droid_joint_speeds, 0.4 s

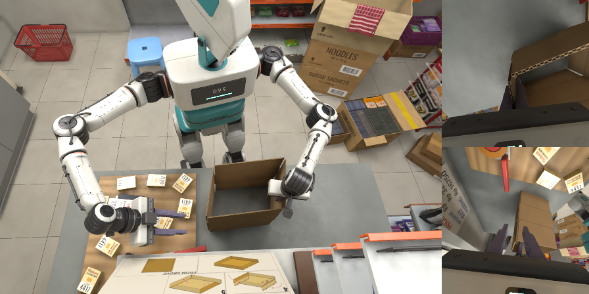R joints 115 56 -114 76 145 -73 111, 545 -245 277, 12 69 -72, -99 17 1, 40. L joints 88 17 -74 67 84 -109 25, 536 121 181, -10 4 -99, -41 -91 0, 3. Torso joints 354. Base. Camera 733 -180 1124, -44 14 -89, 29 96 1

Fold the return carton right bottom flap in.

[-0.11, -0.18, 0.06, 0.22, -0.06, 0.33, 0.22, 0.69, 0.00, 0.00, 0.00, 0.00, 0.00, 0.00, 0.00, 1.00, 0.000, 0.000, 0.000, 0.000]
